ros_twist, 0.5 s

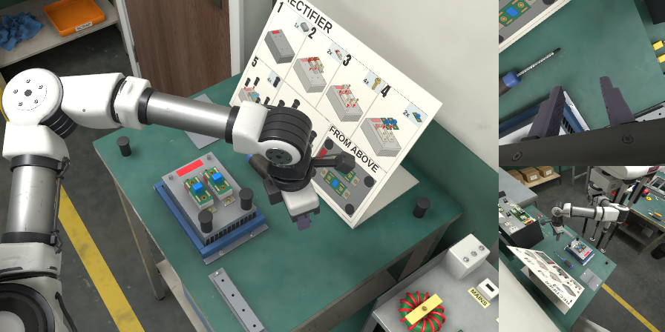R 689 129 127, 17 0 -99, -8 -100 -2, 43. Base. Camera 429 -288 906, 23 55 -80, 93 -38 0

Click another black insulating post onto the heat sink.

twist: {linear: {x: 0.103, y: -0.047, z: -0.019}, angular: {x: 0.10, y: -0.24, z: 1.58}}
gripper: {position: 0.043}
cmd_vel: {linear: {x: 0.000, y: 0.000}, angular: {z: 0.000}}
